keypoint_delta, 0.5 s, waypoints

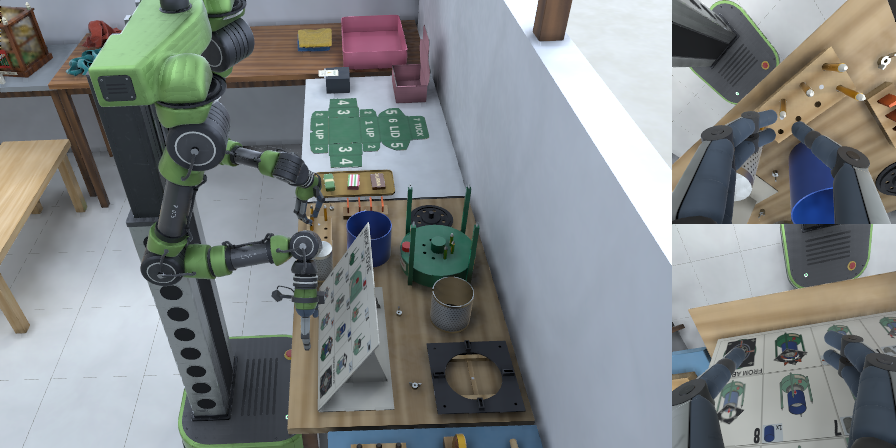R -112 1188 979, 0 100 0, 6 0 100, 87, tips 0 -53 146, 12 52 147, -12 52 147. L -123 1203 1448, 1 100 0, 71 0 71, 16, tips 0 17 145, 12 -16 147, -12 -16 146. Base. Camera 1327, -2 65 76, 100 4 0

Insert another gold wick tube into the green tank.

R500500500500500495501500504t500500500i500501500m500501500 L498506501494500497501499503t500499500i500499500m500500500 B500500500
